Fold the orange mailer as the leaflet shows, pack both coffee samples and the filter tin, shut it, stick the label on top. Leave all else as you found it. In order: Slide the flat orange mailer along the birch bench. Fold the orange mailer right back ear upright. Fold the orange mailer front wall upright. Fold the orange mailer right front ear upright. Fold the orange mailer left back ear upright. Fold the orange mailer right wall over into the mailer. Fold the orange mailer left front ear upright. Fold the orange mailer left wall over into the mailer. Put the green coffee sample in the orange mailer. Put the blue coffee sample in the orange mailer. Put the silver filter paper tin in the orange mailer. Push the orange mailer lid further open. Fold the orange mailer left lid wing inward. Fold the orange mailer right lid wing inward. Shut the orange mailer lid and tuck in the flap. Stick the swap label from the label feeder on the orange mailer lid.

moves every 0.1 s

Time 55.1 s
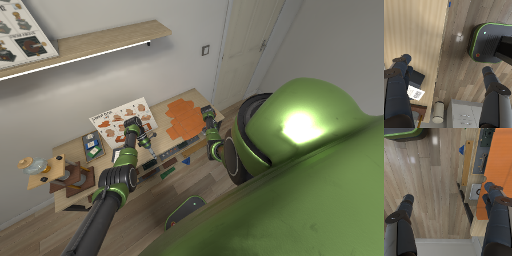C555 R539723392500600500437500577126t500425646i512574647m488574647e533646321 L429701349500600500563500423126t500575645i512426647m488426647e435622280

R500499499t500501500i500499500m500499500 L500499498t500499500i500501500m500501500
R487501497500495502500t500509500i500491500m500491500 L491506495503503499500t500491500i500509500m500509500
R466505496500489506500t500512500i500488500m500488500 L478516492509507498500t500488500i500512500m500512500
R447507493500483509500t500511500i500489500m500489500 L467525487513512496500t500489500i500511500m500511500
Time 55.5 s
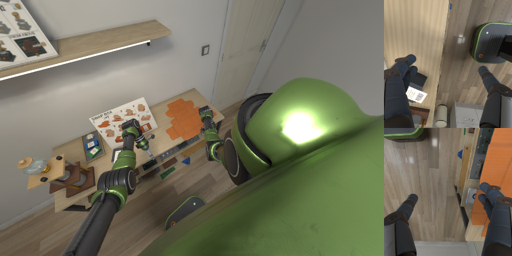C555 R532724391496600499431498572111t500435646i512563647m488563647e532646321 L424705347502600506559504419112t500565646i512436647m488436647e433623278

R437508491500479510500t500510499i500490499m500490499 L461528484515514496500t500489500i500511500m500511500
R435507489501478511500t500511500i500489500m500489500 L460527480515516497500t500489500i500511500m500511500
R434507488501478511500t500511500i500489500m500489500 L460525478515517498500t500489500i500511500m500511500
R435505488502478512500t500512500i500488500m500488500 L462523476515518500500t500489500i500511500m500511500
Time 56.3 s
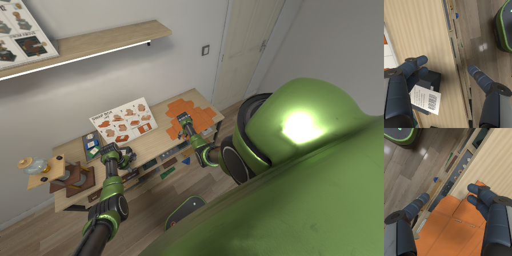C555 R485729384471595495407473526065t500459646i512541647m488541647e520647316 L397722333514592537520534408070t500544646i512456647m488456647e426639256

R435499482505479512500t500513498i500489499m500489499 L465513467512521506500
R435498482506479512500t500498500i500500499m500500499 L466511466511521508500t500492498i500507499m500507499
R437497481506480512500i500501500m500501500 L467509465510521509500t500500499i500501500m500501500
R439496481506481512500 L468507465509521511500t500501500
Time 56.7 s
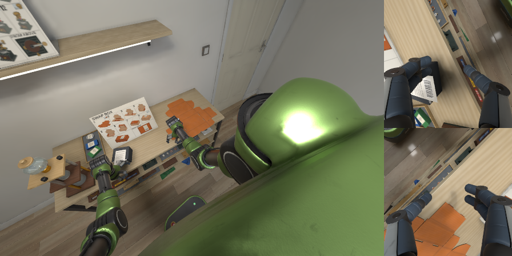C555 R461728378459591492409459499062t500460645i512539646m488539646e515647313 L385726321517588545492547412061t500539645i512461647m488461647e426645245

R441495481507482512500 L470506465508521512500
R455496485506487510500 L477504472505516510500
R475497491503493506500 L488502484502509506500
hold
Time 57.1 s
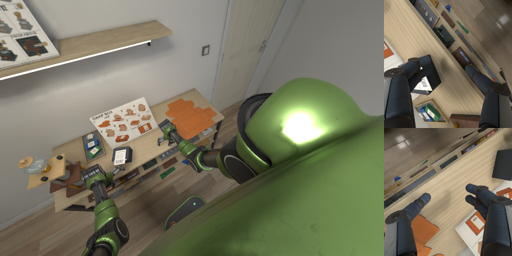C555 R447727374452587491415451484065t500459645i512540647m488540647e512647311 L377727313516587547472550418064t500542646i512460647m488460647e428649237

hold
L501499499500500500500
L501499499
hold
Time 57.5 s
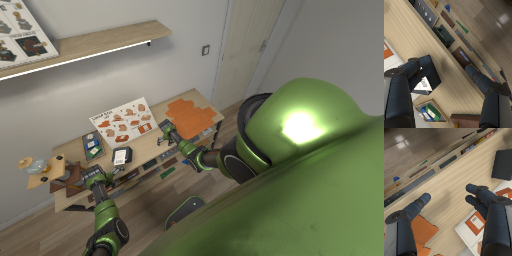C555 R446727373451587490415450484065t500459645i512540647m488540647e511647311 L377727313516587547472550418065t500542646i512460647m488460647e428649237

hold
hold
R501499498 L501499499
hold
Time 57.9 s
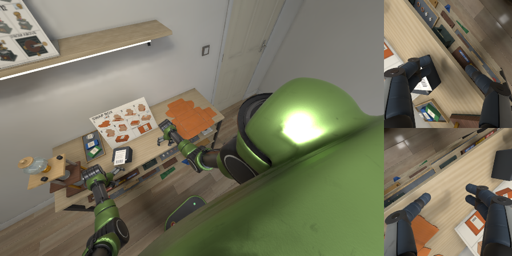C555 R447727373451587490415450484065t500459645i512540647m488540647e512647311 L377727313516587547472550418065t500542646i512460647m488460647e428649237

hold
L501499499
hold
L501499499
R501499499
B502496499
B505489499
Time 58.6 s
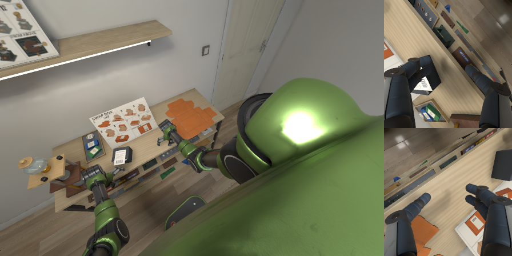C555 R447727373451587491415450484065t500459645i512540647m488540647e512647311 L378727313516587547472550418065t500542646i512460647m488460647e428649237

B508481498
B511474497
B515467495
B517460494
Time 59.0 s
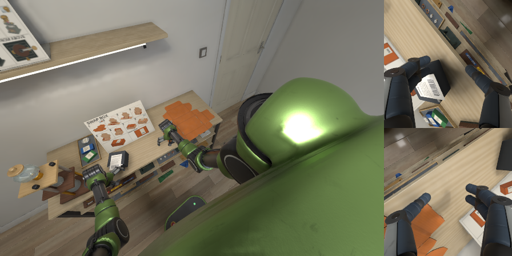C555 R447727374451587491415450484065t500459645i512540647m488540647e512647312 L378727314516586547472550418065t500542646i512460647m488460647e429649238

B519454494
B522450494
B524446493
B525442492
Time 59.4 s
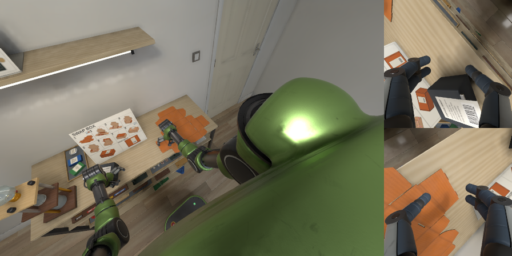C555 R447727373451587491415450484065t500459645i512540647m488540647e512647311 L378727313516587547472550418065t500542646i512460647m488460647e428649237

B526439492
B527437492
B528436492
B528435491
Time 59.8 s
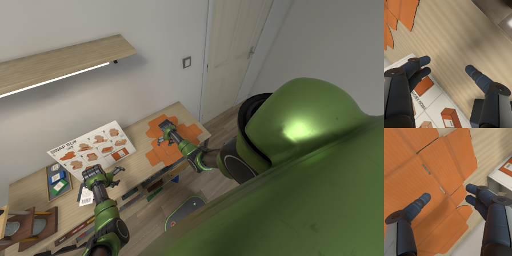C555 R447727373451587490415450484065t500459645i512540647m488540647e512647310 L377727313516587547472550418065t500542646i512460647m488460647e428649237

B527435491
B527437492
B526440492
B525443492
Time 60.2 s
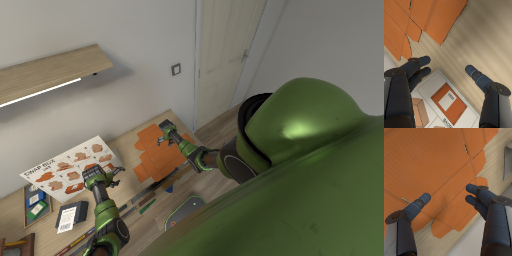C555 R447727373451587490415450484065t500459645i512540647m488540647e511647310 L377727312516587547472550418065t500542646i512460647m488460647e428649236

B523447493
B521451494
B519456494
B516462495
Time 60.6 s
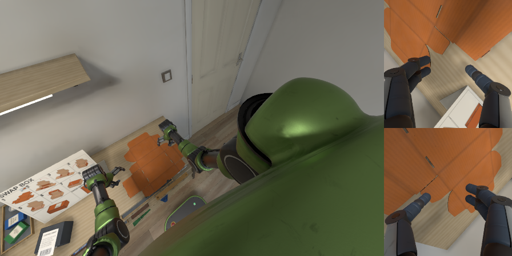C555 R447727373451587490415450484065t500459645i512540647m488540647e512647309 L377727312516587547472550418065t500542646i512460647m488460647e428649236

B513469496
B510476497
B508483498
B505491499
